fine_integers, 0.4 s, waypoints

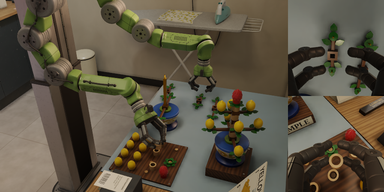R 529 -244 97, 66 -40 -63, -52 -86 0, 8, tips 18 -13 144, 18 10 143, -18 19 146, -18 -20 146. L 578 260 61, 0 -1 -100, 100 7 0, 35, tips 18 26 131, 18 -26 130, -18 -25 130, -18 25 131. Base. Camera 888 -1132 899, -36 77 -52, 92 39 -5
52930,-24366,9705,25481,-7109,12098,751,1842,-1327,14443,1842,1023,14336,-1842,1921,14619,-1842,-1970,14606,57791,26049,6104,21402,22935,-95,3530,1843,2568,13070,1842,-2562,13033,-1842,-2532,13045,-1842,2515,13095,0,0,0

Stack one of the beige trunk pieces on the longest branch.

51662,-15644,21628,27242,-3229,12991,718,1842,-1283,14460,1842,946,14384,-1842,1089,14400,-1842,-1137,14382,57760,26045,6123,21400,22933,-92,3555,1843,2556,13071,1842,-2589,13038,-1842,-2504,13106,-1842,2505,13103,-9,5,-1
